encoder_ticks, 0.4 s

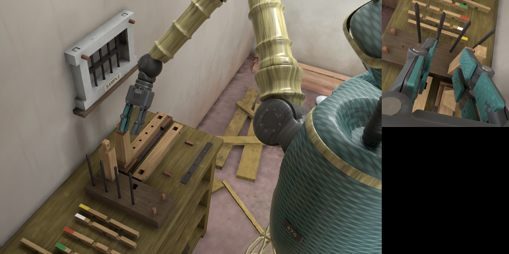R joints 34 132 100 124 -3 -30 75, 349 -645 285, 57 38 -73, 55 -83 -1, 34. Torso joints 782. Base. Camera 692 265 1214, -40 -60 -69, -86 52 4
2440,3550,3188,3460,2016,1705,2900,34,782,0,0,2048

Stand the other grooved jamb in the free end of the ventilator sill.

2338,3514,3295,3414,1999,1732,2971,34,782,0,0,2048
